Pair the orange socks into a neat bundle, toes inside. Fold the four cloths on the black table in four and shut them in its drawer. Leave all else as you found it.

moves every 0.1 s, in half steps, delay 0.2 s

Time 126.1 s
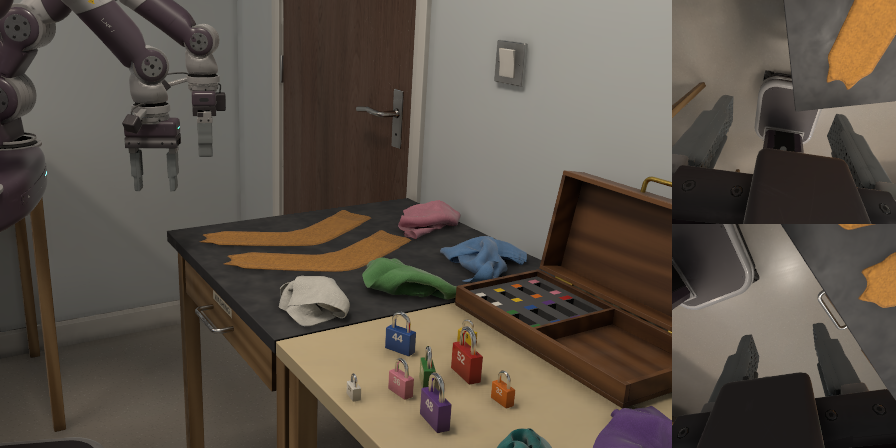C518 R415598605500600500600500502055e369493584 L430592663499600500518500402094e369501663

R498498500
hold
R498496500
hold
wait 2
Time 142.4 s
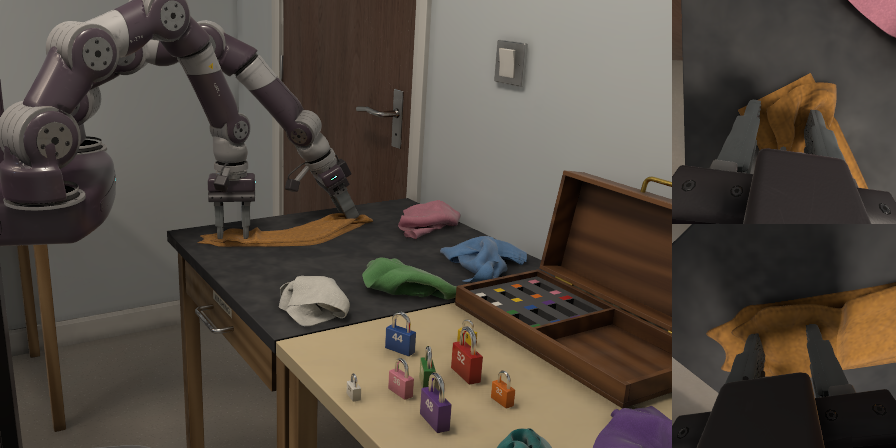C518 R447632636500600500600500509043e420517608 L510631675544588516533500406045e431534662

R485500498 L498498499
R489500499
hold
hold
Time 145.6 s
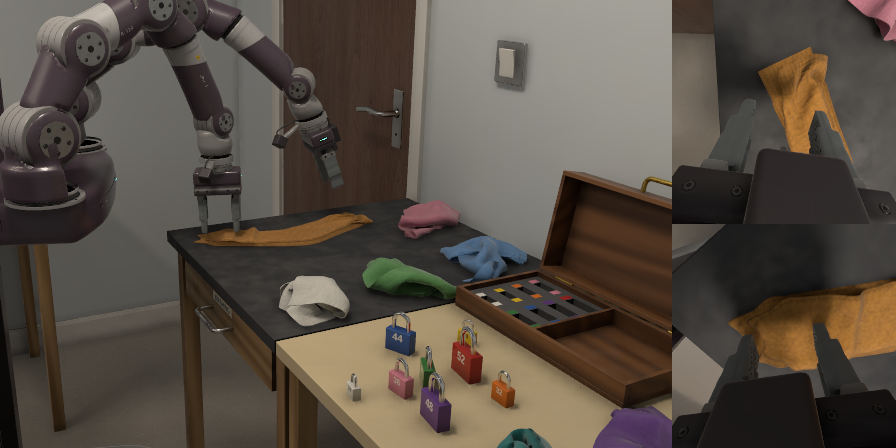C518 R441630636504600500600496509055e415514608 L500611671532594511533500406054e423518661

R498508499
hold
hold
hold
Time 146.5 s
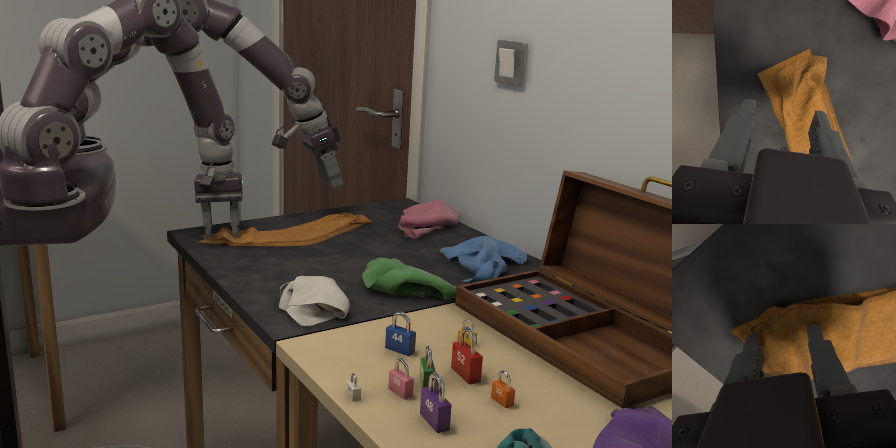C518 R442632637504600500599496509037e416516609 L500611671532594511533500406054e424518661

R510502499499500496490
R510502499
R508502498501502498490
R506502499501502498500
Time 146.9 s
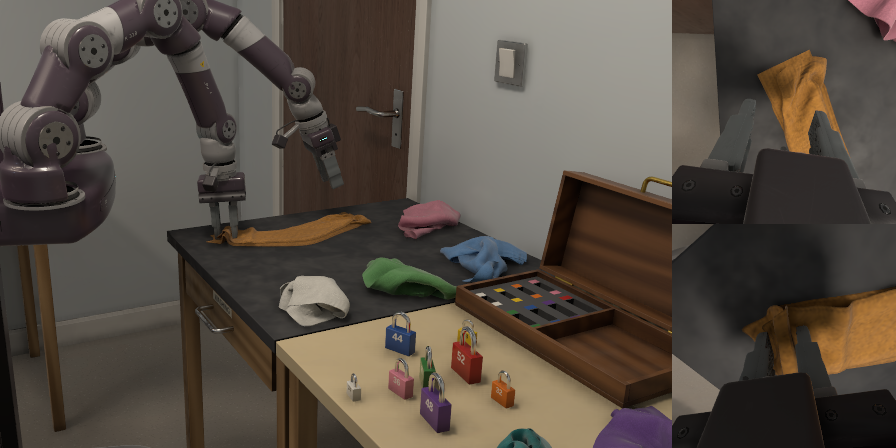C518 R444632637506600500599494510025e417516609 L500611671532594511533500406054e424518661

R506502499500500498492
R506502499500500498492
R506502499500500498500
R506502499500500498500
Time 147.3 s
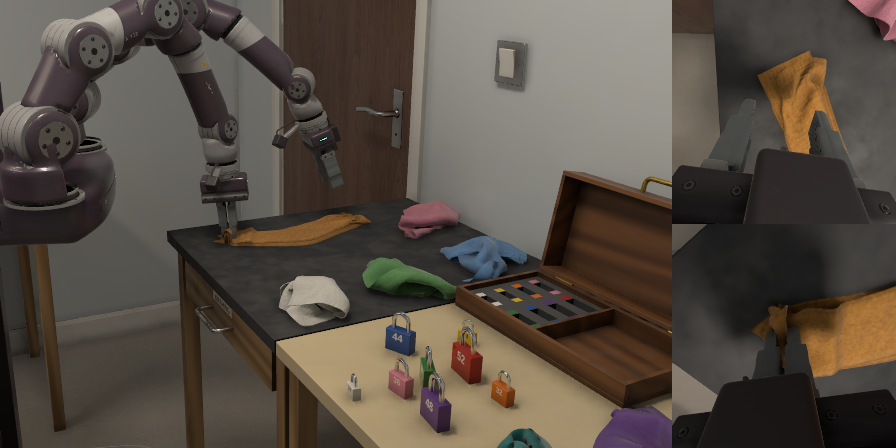C518 R446632637507600501599493509008e417516609 L500611671532594511533500406054e424518661

hold
R501500498
R501500498
hold
hold
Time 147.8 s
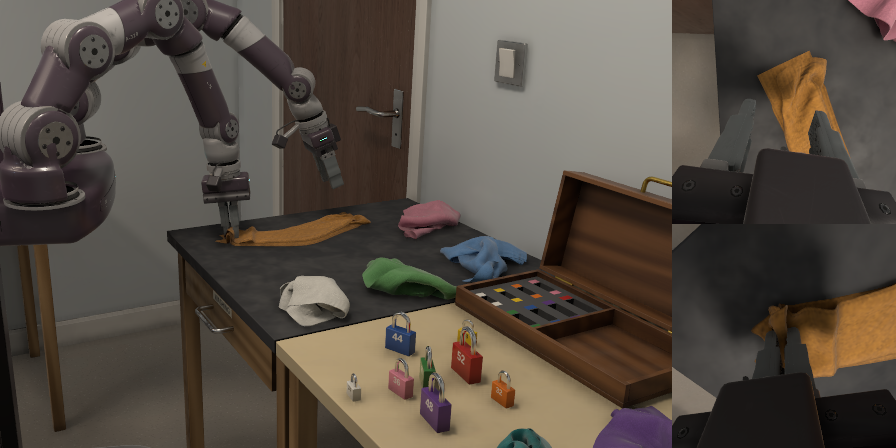C518 R447632637508600501599492509008e417516609 L500611671532594511533500406054e424518661

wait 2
R506484499
R513466501500500502500
R519462501499500504500
R521466501500500506500
R525470502500500508500
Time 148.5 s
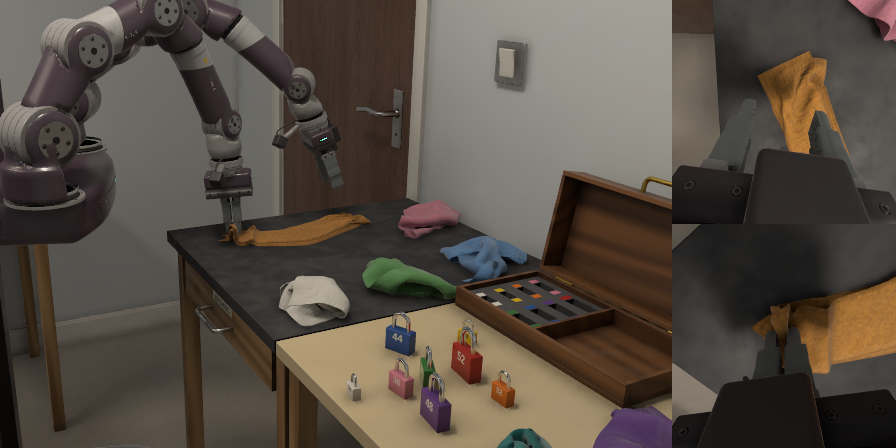C518 R449628637507600501599493509008e417514607 L500611671532594511533500406054e424518661

R530474503498500509500
R533482502499500511500
R535488501499500511500
R535498501498500509500
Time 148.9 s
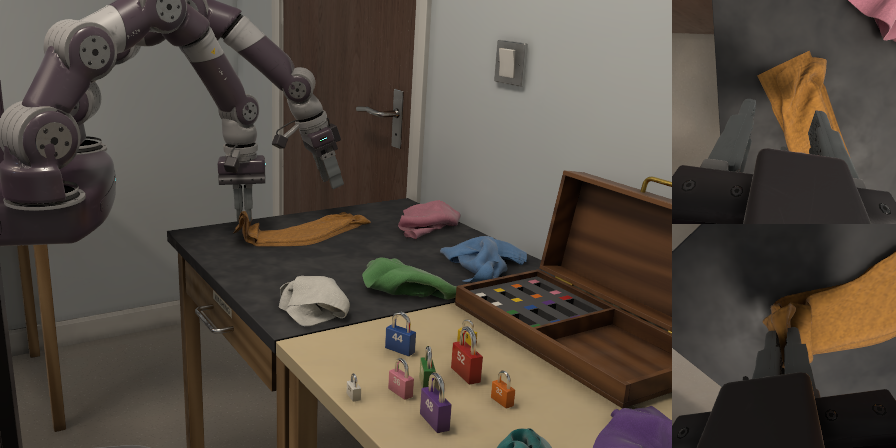C518 R455622638500600500600500509008e421514605 L500611671532594511533500406054e423518661

R536506503500500508500
R533512502500500508500
R529516501500500508500
R523520500500500506500
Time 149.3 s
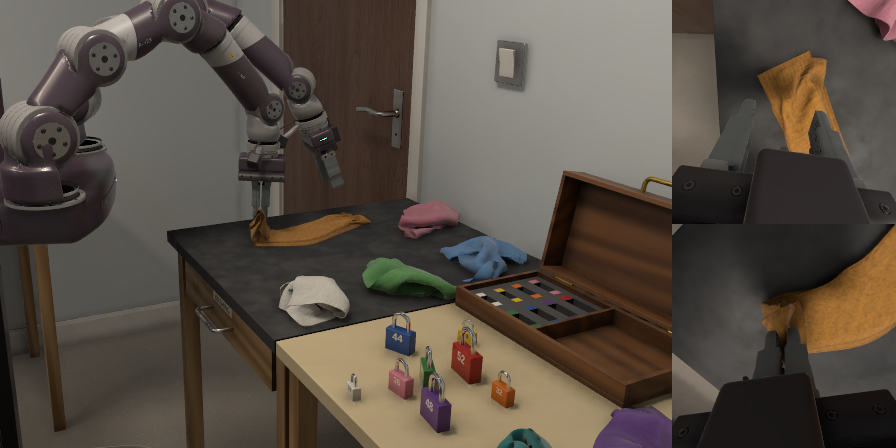C518 R463622639493600499599507509008e428520606 L500611671532594511533500406054e423518661

R519518501499500504500
R515520500499500504500
R510520499
R506512499500500502500
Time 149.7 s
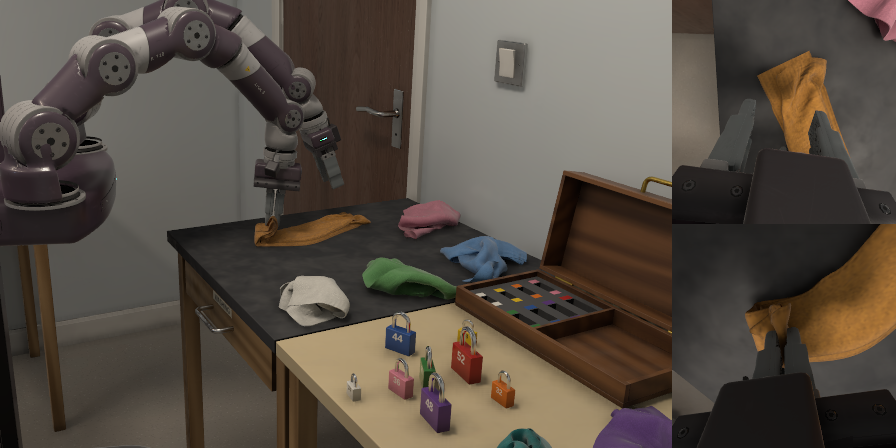C518 R468626639488599499599512509008e432526606 L500611671532594511533500406054e423518661

hold
hold
hold
R506498500501500496510
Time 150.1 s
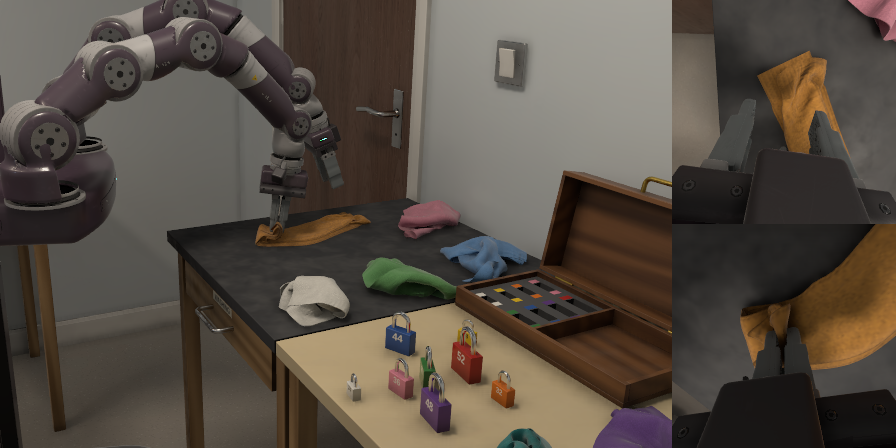C518 R470629639486599498599515509008e434529607 L500611671532594511533500406054e423518661

R513498501500500494528
R516498500500500494500
R516496500502500491500
R519490501502500491500
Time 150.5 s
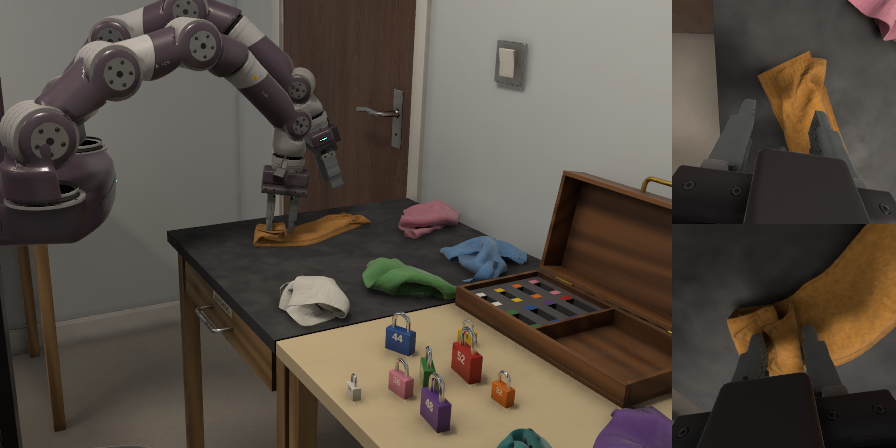C518 R472629639488599499599512509036e434529607 L500611671532594511533500406054e423518661

R519484501500500492504
R519480501499500490500
R513474501501500489506
R493468498
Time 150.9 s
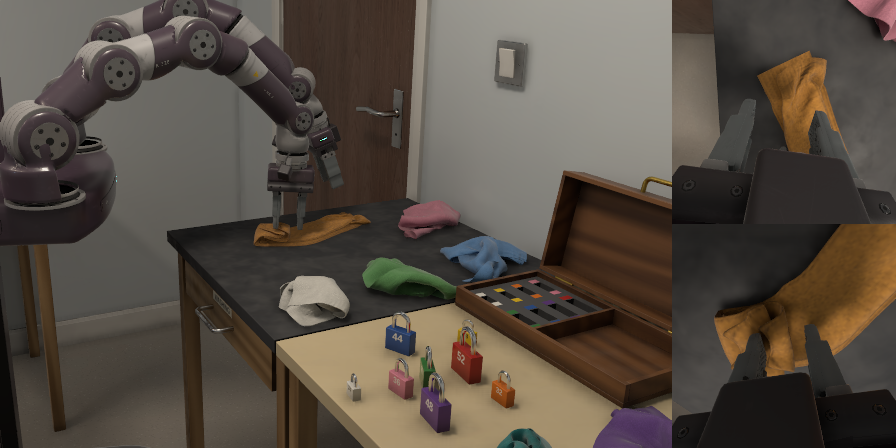C518 R476627640495600499599505509040e434529606 L500611671532594511533500406054e423518661

R470464495501500498504
R445460493500500498500
R434458492500500498500
R453472495
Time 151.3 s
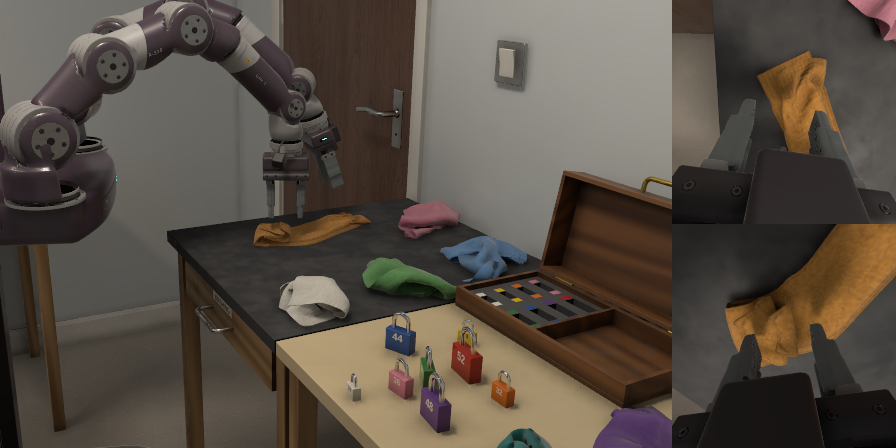C518 R471619639499600500600501509050e428519605 L500611671532594511533500406054e423518661

hold
R498500499
R500500498
R499496494 L496498499500502500500
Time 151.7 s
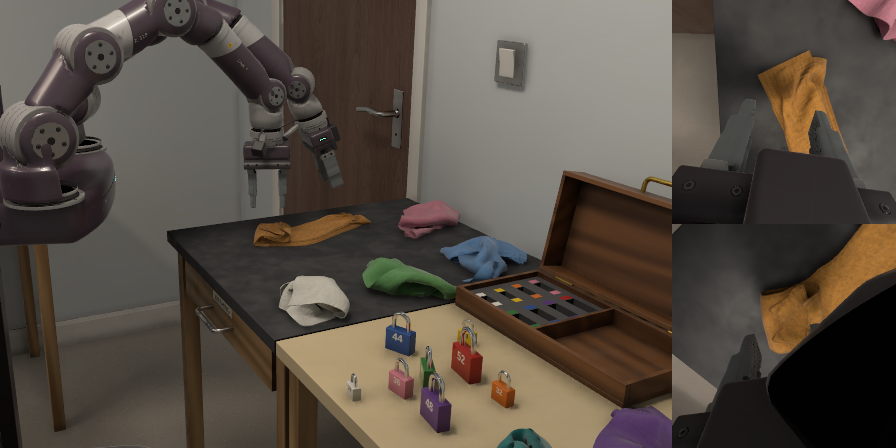C518 R466615639500600500600500509050e424515604 L500611671532594511533500406054e423518661

R503490481500508500500 L486496495500512502500
R510484465500518500500 L477496491501524506500
R513482455500522500500 L473498490500530508500
R515482455500520500500 L473498490500530508500
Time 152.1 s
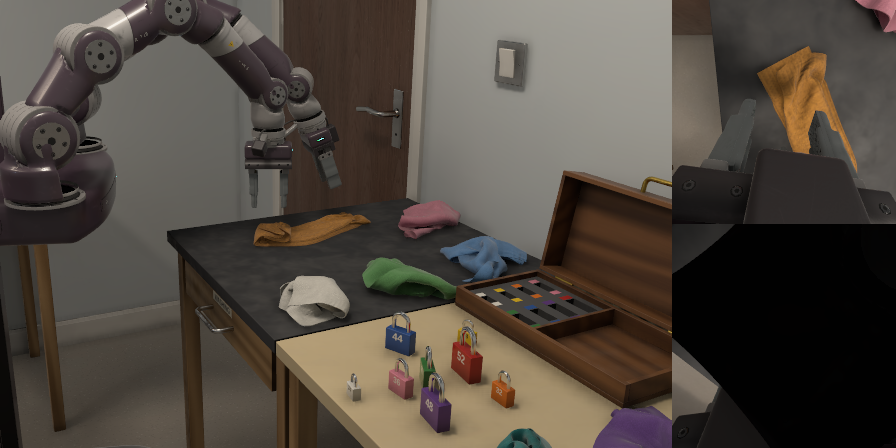C518 R467614636500600500600500504050e424514603 L498611671532594509527501404054e423517661

R515482455500520500500 L475498490500530508500
R514482457500520498500 L475498490500530508497
R512482458500520498500 L473498490500530508500
R512482458500522500500 L473498490502530508500
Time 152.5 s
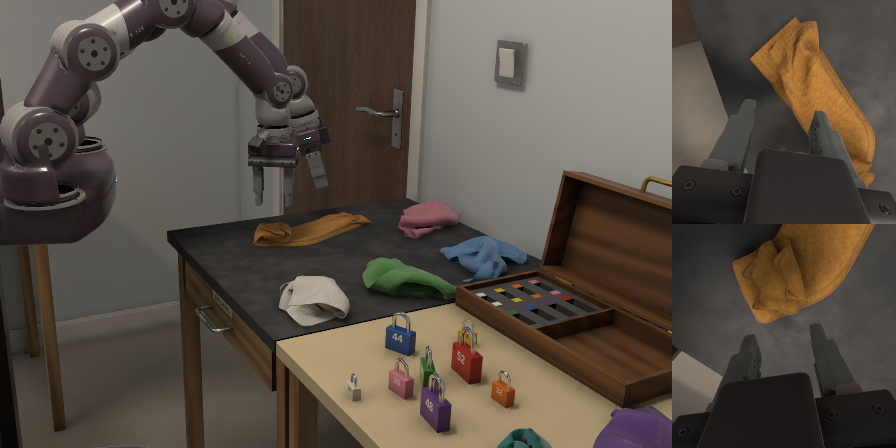C518 R470611627500600500599500489050e425511597 L493611669527596503504502400054e421515662

R514484457500522500500 L474498488502530508500
R512486458498520500500 L474498488501530510500
R510486458498520500500 L474500488501528510500
R510484458500520500500 L475500490500528508500
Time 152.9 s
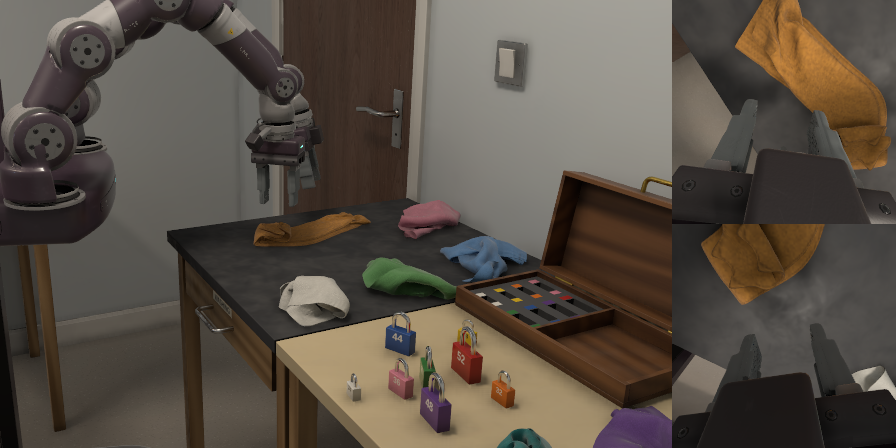C518 R473608617500600500596500473050e425508591 L488611667522598498481502402051e419513662

R508486459500520500500 L474498488500530508500
R506488459500520500500 L476498487502530508500
R506488459500520500500 L476498487503530503500
R506488459498518500500 L478498487504530501500
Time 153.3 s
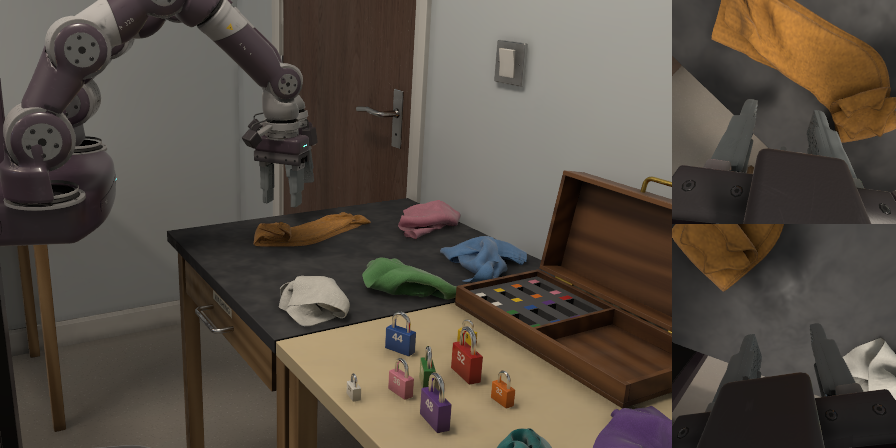C518 R475605608500600500591500458050e425506586 L482611665514599494459501409051e419512663

R506488459498518500500 L478500485506532500500
R506488459500518498500 L479500481506532499497
R504488460500518498500 L478502477506532499500
R504488460500518500500 L480502476506530499500
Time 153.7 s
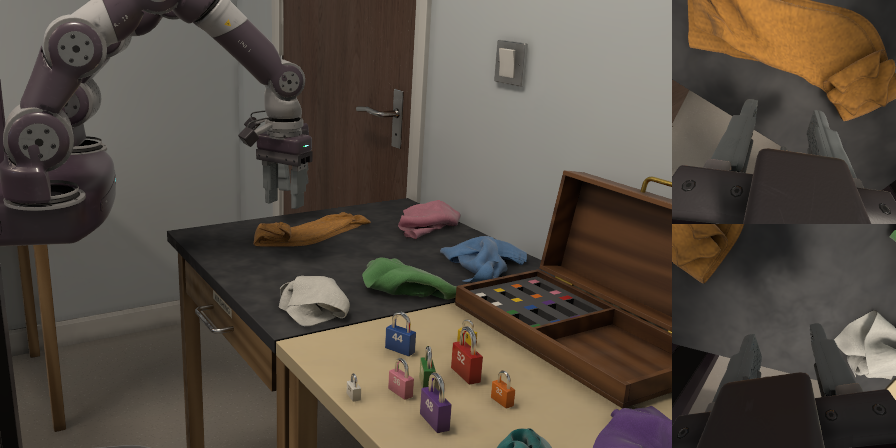C518 R477602600500600500584500446050e425504581 L478612662512599495439504421051e417511661

R504488458500518500500 L480502476506530499500
R504488460498516500500 L481502474506532499500
R505488462498516500500 L480502472506532499500
R505490462500518500500 L480504470506532500500
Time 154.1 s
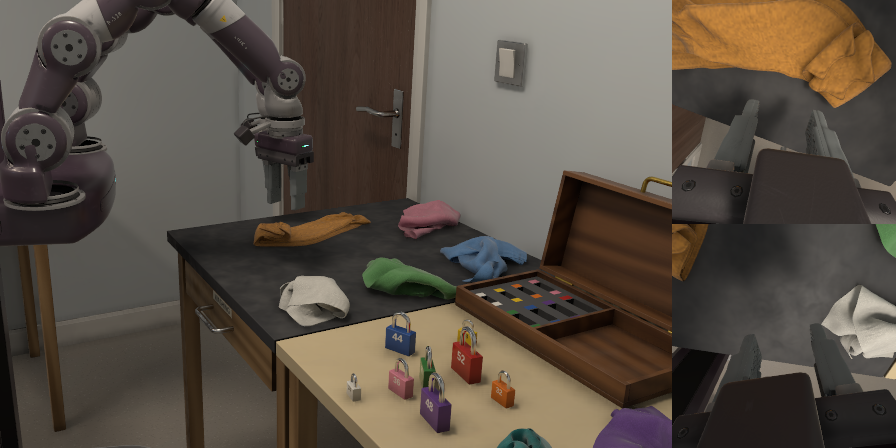C518 R478600590500600500575500434050e424502576 L473612656513599497420508441048e414508657

R503492462500518500500 L482502471506530499500
R503492462500518500500 L482504471506530499500
R503490462500518500500 L483506473506530499500
R503492464500518500500 L485506473506532499500
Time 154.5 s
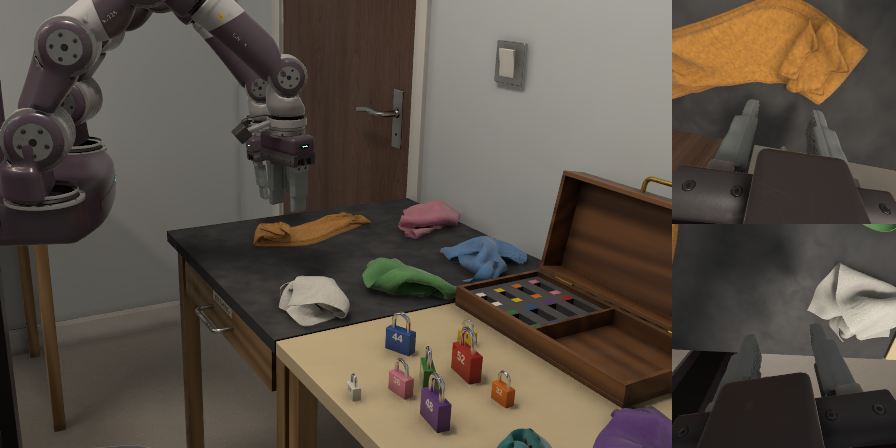C518 R479598582500600500566500425050e423501573 L470613650513599498409511459048e412507654

R504494466498518500500 L485506475506532499500
R504494468498518499500 L488506476504532499500
R505494470500518498500 L488506478504532499500
R503496470500516500500 L487508483506528499500
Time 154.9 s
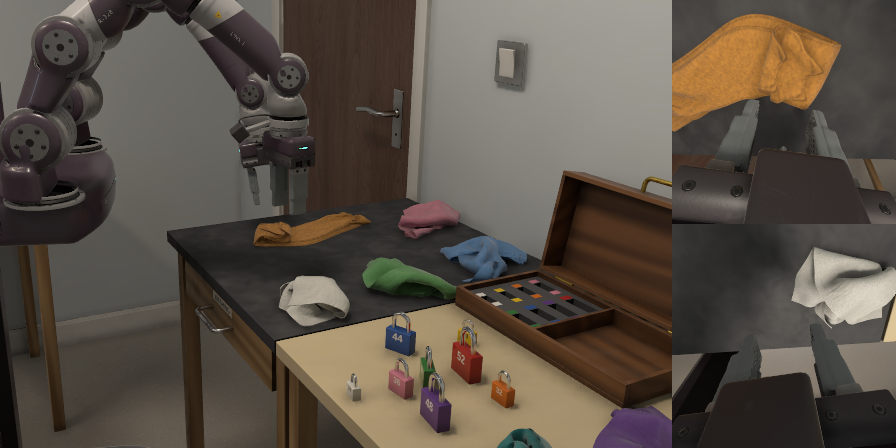C518 R480597574500600500555500417050e423501569 L467615644514599500402513483048e411507651

R501498473500514500500 L490514484503518497500
R502498475500514500500 L492520484501506496500
R502498477498512500500 L492528485
R504498476498512500500 L493534487499498496500
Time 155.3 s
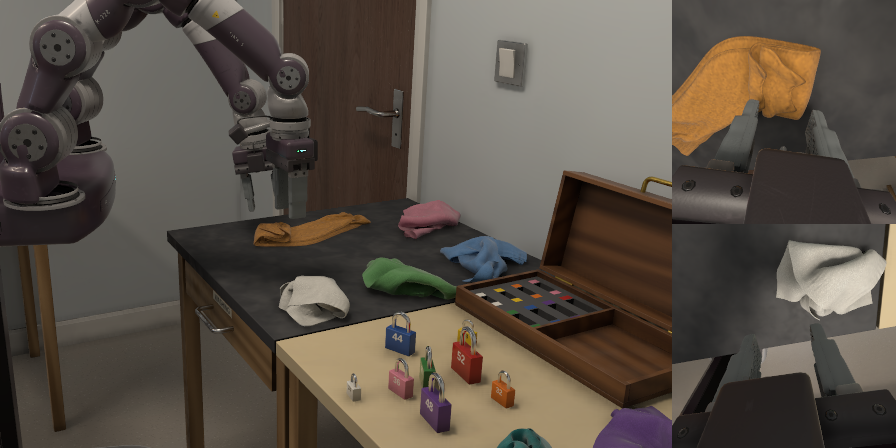C518 R481597567500600501544501410050e424501566 L465619640516599500401516500048e411508648

R503498479500512500500 L493538489499498494500
R501498481500510500500 L493538489
R499498488500506500500 L496524493
L498506499500502498500
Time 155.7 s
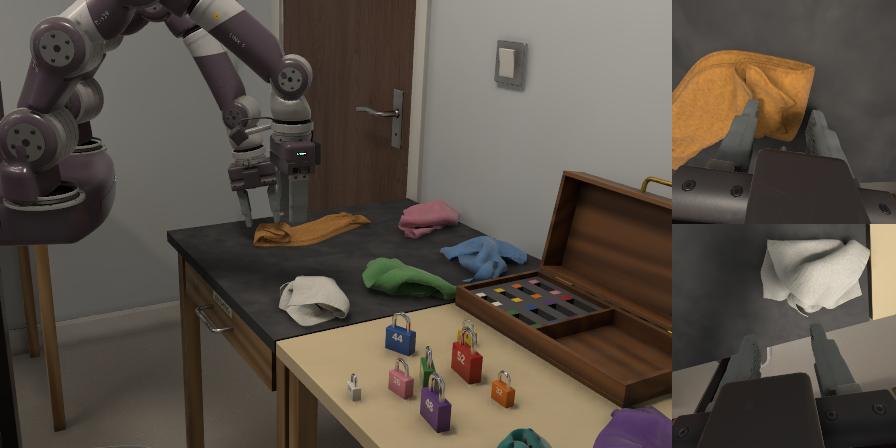C518 R482597562500600500536500407050e425501563 L464627637518598500402518499048e414513645

hold
hold
hold
hold
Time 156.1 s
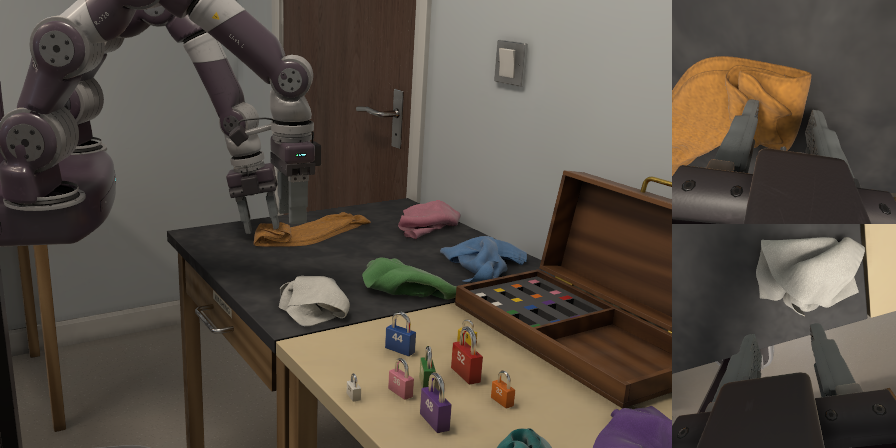C518 R482597562500600500535500406050e425501563 L463628637519598500402519500048e414513645

hold
R497498503
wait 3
L499506502
L499514502
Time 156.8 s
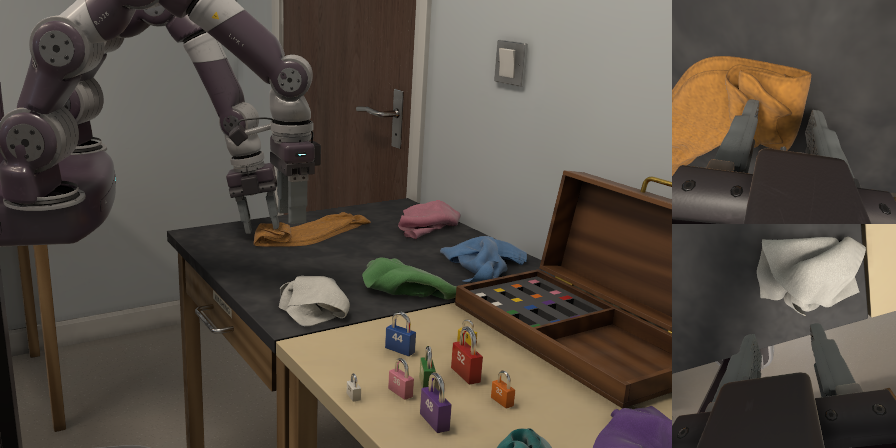C518 R482597562500600500535500406050e425501563 L463628637519598500402519500048e414513645

L499518502
L499516502
L497510503
hold
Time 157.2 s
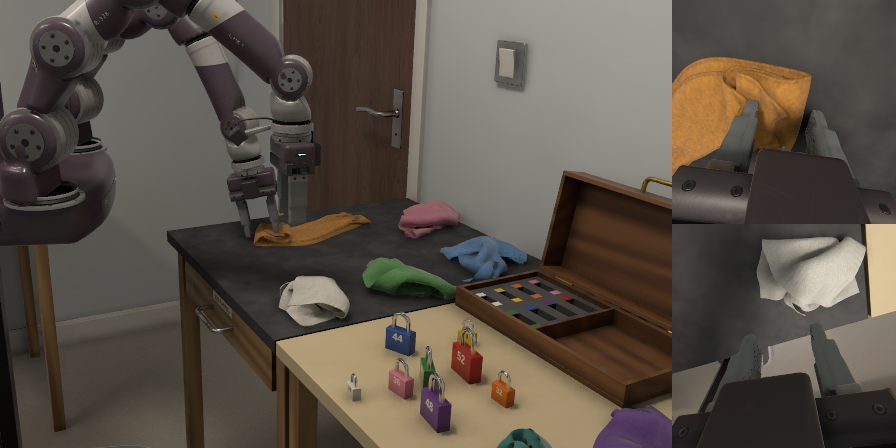C518 R482597562500600500535500406050e425501563 L464631637519598500402519500048e416515645

hold
hold
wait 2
L502500501501498498492
L506500500500498494485
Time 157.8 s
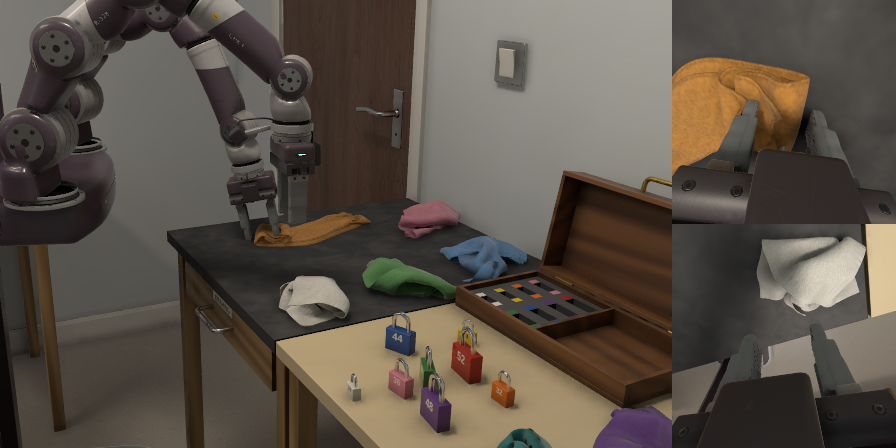C518 R482597562499600500535500406050e425501563 L463632637519598500402519500048e416516645

L508500500500500492500
L504500501500500494490
L506500500500500494490
L506502500500500494494
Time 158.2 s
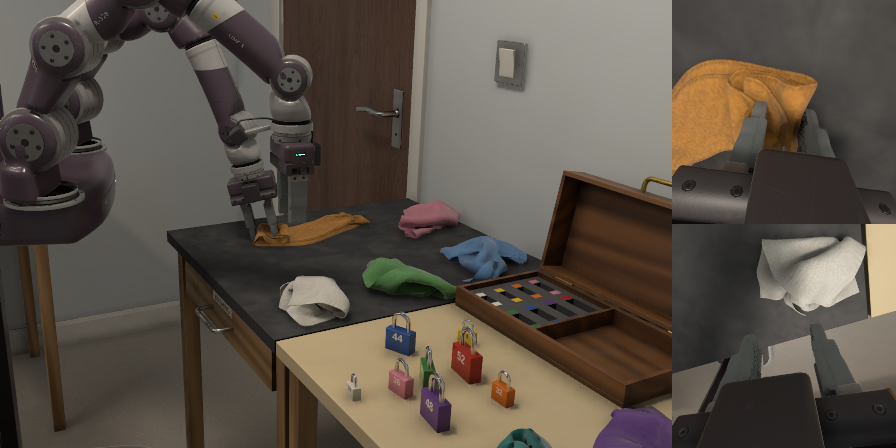C518 R482597562500600500535500406050e425501563 L465632637523597500403523499033e416516645

L506500500500500494500
L504502501499500494490
L504502501499500496500
L502502501500500498494
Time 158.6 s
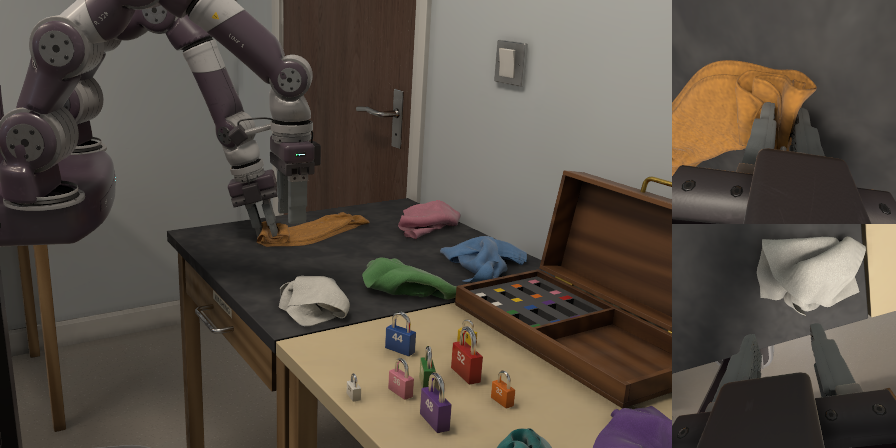C518 R482597562500600500535500406050e425501563 L466632637527596500404527499019e415517645

L504500501500500500494
L502500501500500500495
L500502502500500500495
L500502502500500500495
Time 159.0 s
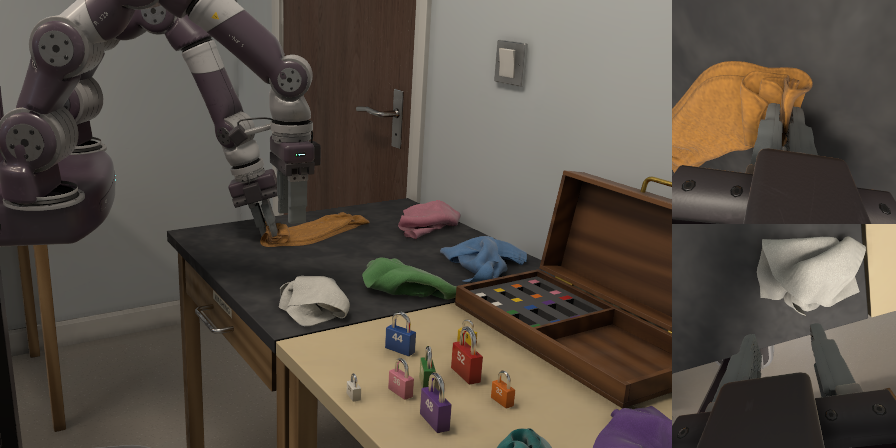C518 R482597562500600500535500406050e425501563 L467632637529596500404529499010e415517645

hold
hold
L505480503501492504500
Re500502500 L512460505500484508500e508472500
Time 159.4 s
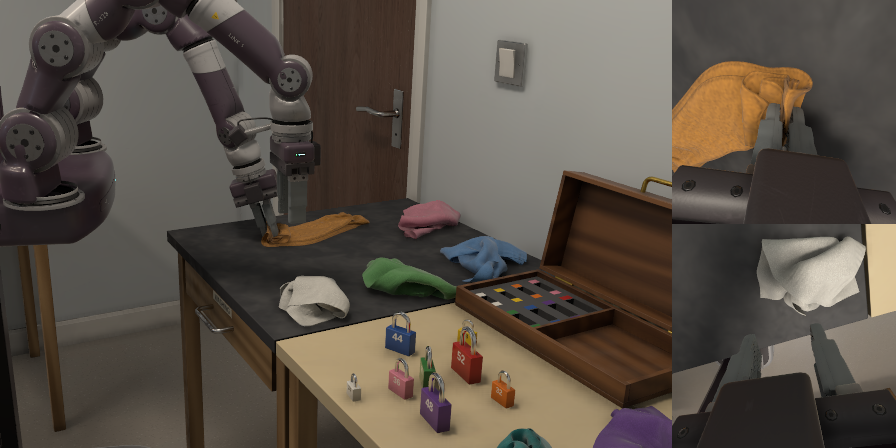C518 R482597562500600500535500406050e425501563 L468632637529596500404529499010e415517645

L516456506499482511500
L517462508499482513500
L517468508499480511500
L519474510496478509500
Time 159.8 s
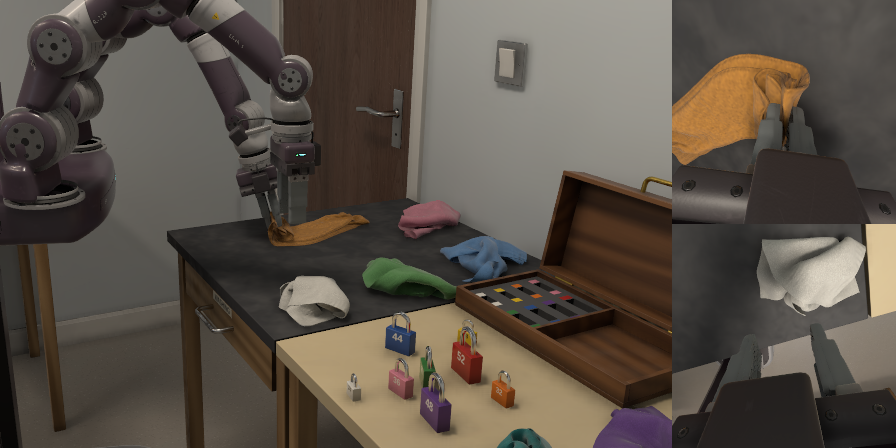C518 R482597562499600500535500406050e425501563 L470625638524597502403524491010e416513645

L522480513496476509500
L525482516497476511500
L527486516497478511500
L525490516498476509500
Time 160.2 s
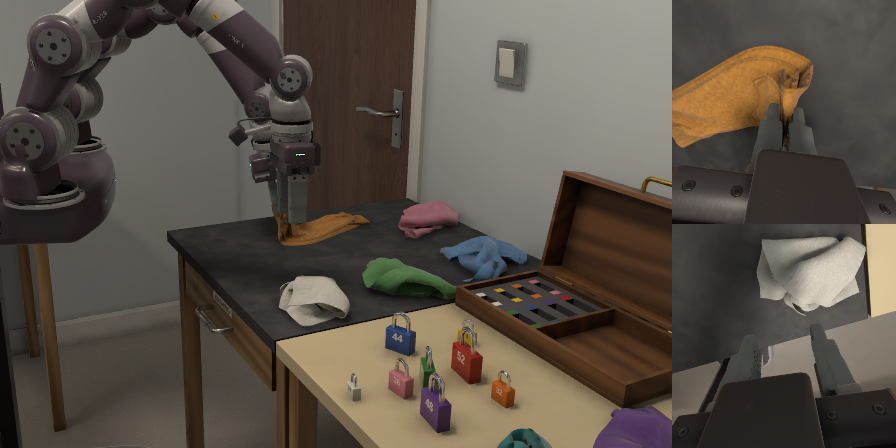C518 R482597562500600500535500406050e424501563 L476619640514599504405515472010e419513647

L522498515498476507500
L524502514495474505500
L525506516495474505500
L525510518495474505500
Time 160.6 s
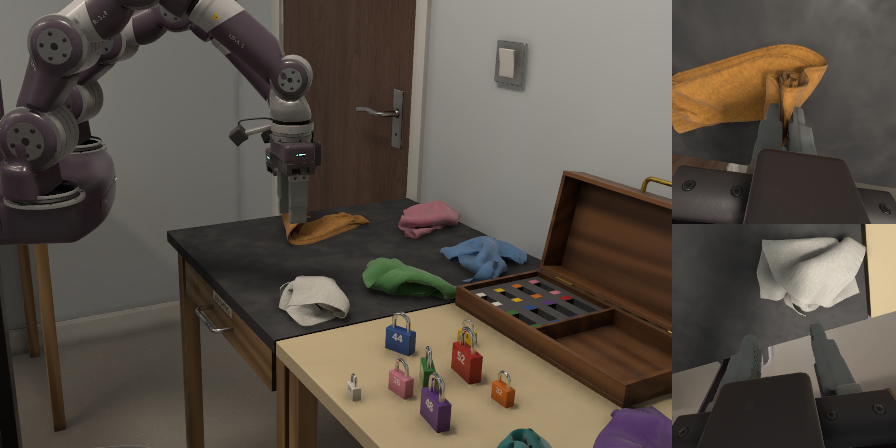C518 R482597562500600500535500406050e424501563 L481618643507600503410508458010e423517648

L523512517495474505500
L520512515495474505500
L518514516497476505500
L517518516497476505500
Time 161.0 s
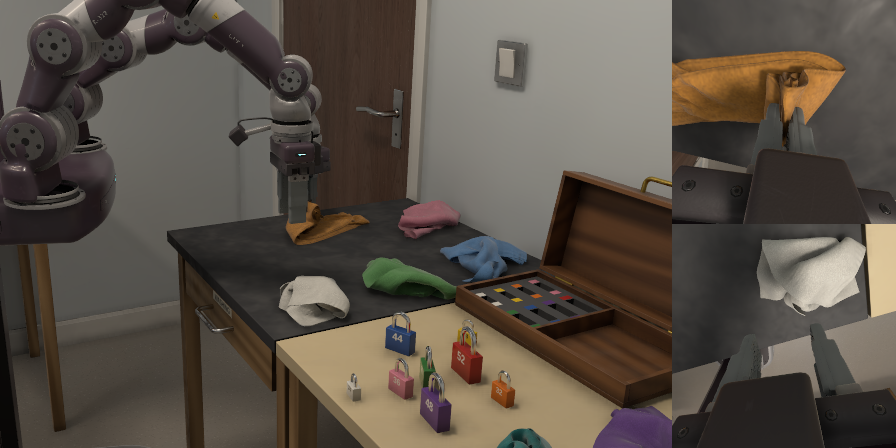C518 R482597562500600500535500406050e424501563 L487621647501600500421501439010e429525652

L516524514495476503500
L513524511495478503500
L506516509497486503500
hold
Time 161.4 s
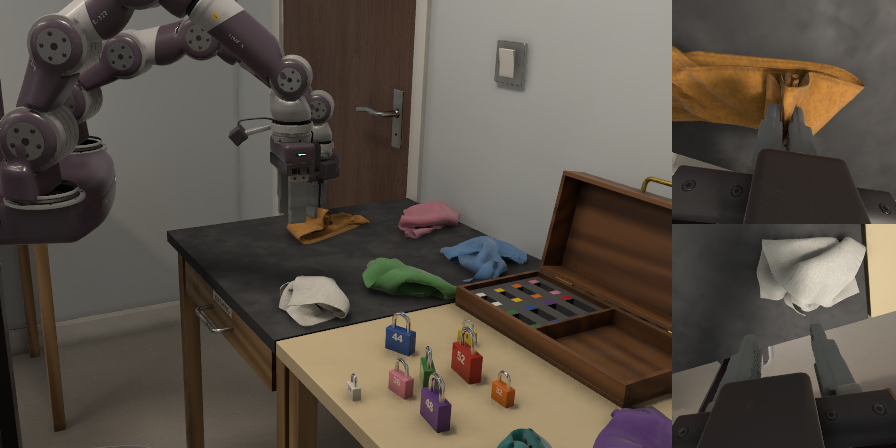C518 R482597562500600500535500406050e424501563 L491626650497600497433496426010e434533654

hold
hold
hold
hold
